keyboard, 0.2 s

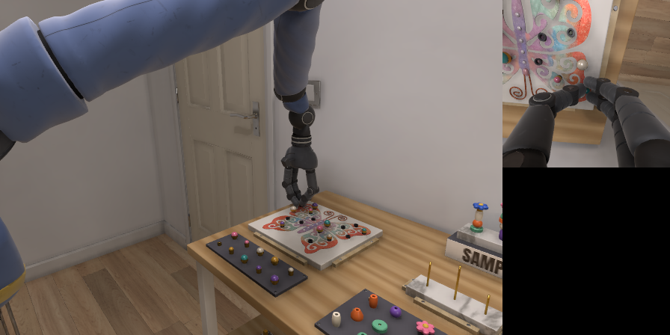R 138 466 1059, -1 100 0, -66 -1 75, 0, tips 0 -11 176, 15 4 177, -15 10 178. Camera 512, -1 32 95, 100 4 0

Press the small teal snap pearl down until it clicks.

> a7 r16 s13 e1 thumb 0 -4 1 index 0 3 0 middle 0 5 1
